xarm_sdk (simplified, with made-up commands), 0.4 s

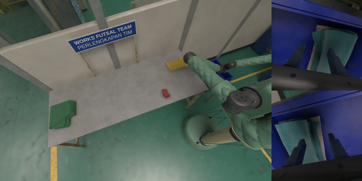R 582 -346 783, 30 0 -96, -96 0 -30, 52. L 581 -178 781, 29 0 -96, 96 0 29, 52. Base. Camera 0 905 2160, 46 -8 -88, -33 -94 -9
right.set_servo_cartesian([582.1, -345.9, 782.7, -162.8, 0.0, -90.3])
right.set_gripper_position(404)
left.set_servo_cartesian([580.8, -178.2, 781.3, 162.9, -0.2, 90.1])
left.set_gripper_position(399)
base.move(0.0, 0.0, 0.0)

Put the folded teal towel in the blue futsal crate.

right.set_servo_cartesian([587.8, -341.0, 837.9, -167.3, 0.0, -90.3])
left.set_servo_cartesian([587.1, -173.5, 837.0, 167.3, -0.2, 90.1])
